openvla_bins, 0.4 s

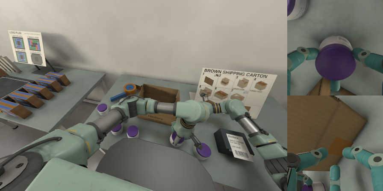R 269 97 625, -87 15 48, 43 71 56, 28, tips 0 -22 146, 20 11 147, -19 11 147. L 190 226 525, 0 70 71, -62 56 -55, 59, tips 0 39 146, 32 -19 146, -32 -18 146. Base. Head 14 45. Camera 592, 0 -70 -71

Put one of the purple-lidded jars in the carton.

128 128 128 128 128 128 51 128 128 128 128 128 128 128 128 128 122 98 100 130 127 127 79 128 127 128 127 129 128 129 130 127 128 128 128 128 128
